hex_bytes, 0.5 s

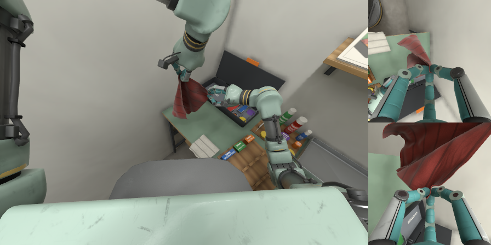R 123 432 453, -75 39 54, 20 -64 74, 0, tips 0 -8 143, 6 6 143, -6 5 142. L -8 288 404, -22 89 39, -88 -36 31, 0, tips 0 9 145, 5 -5 144, -5 -3 144. Base. Head -3 56. Camera 1491, 0 83 55, 100 0 0

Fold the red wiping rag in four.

7E78747D8A197336A3DDD8008008008008008008008008009657B48DC80C7E1996D1D800800800800800800800800800800800800800800
